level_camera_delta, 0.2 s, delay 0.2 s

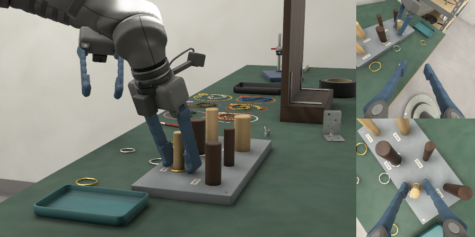R 3 295 1017, 27 93 25, 70 -1 -71, 44. L -161 203 1240, 9 65 -75, -97 -12 -22, 50. Camera 332, 0 21 98, 100 0 0

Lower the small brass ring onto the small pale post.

R499477500500500500501 L506509506500508500500
